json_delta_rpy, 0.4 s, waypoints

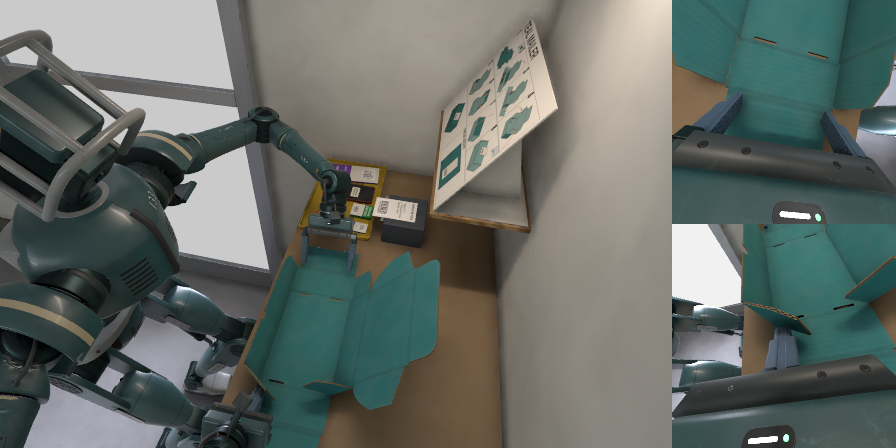R 367 -181 838, 6 82 -58, 100 -7 0, 0. L 442 184 818, -3 -58 -81, -100 4 0, 110. Base. Camera 565 -461 1637, -10 69 -72, 99 15 0

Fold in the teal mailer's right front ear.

{"right": {"position": {"x": 17.4, "y": 50.3, "z": -3.5}, "rotation": {"roll": 0.0, "pitch": -0.1, "yaw": 8.3}, "grip": 0.03}, "left": {"position": {"x": -0.7, "y": 0.6, "z": -7.7}, "rotation": {"roll": 0.7, "pitch": 0.4, "yaw": -0.3}}}
